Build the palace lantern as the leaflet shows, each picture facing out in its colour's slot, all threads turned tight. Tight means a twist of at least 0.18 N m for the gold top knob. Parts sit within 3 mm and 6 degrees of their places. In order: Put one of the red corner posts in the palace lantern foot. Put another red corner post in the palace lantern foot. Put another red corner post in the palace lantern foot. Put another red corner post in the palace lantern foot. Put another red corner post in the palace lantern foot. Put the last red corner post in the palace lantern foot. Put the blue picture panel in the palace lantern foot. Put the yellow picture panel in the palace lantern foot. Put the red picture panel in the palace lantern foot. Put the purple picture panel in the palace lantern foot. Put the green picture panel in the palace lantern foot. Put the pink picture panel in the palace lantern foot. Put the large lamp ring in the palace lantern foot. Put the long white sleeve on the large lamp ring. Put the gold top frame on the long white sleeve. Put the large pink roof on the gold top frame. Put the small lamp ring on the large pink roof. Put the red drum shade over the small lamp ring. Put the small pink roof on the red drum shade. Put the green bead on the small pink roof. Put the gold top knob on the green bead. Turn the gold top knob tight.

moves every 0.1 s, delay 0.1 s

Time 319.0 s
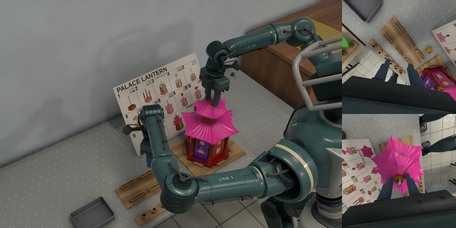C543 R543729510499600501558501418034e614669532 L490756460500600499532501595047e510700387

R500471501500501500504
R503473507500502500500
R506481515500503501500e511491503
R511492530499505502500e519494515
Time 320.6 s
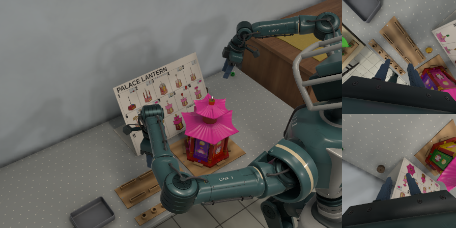C543 R564746576474597502496501400038e649679560 L490756460500600500532501595047e510700387

R516533555501519508500e520531515
R516532556502519507500e515526510
R516532556503518507500e511522507
R516532555503517507500e507524507
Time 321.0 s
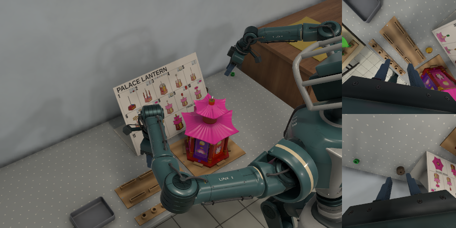C543 R571760600465593512469501405038e657691566 L490756460500600499532501595047e510700387

R517532555503516506500e504529507
R517531555503515505500e500530505
R518531556504515505500
R517528553504512505500
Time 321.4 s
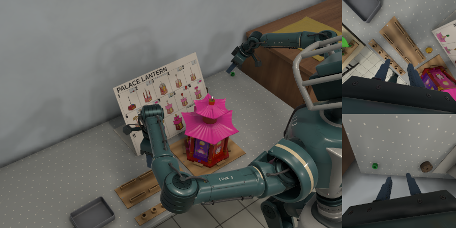C543 R578773623462589524448501415038e659702569 L490756460500600499532501595047e510699387

R515526547503510504500
R511522536502507502500
R507518525502505501500
R503514513
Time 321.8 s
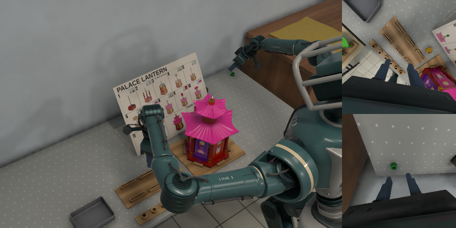C543 R585784641462587532437501422038e654714569 L490756460500600499532501595047e510700387

R500511505
R499508501
R499505500
hold
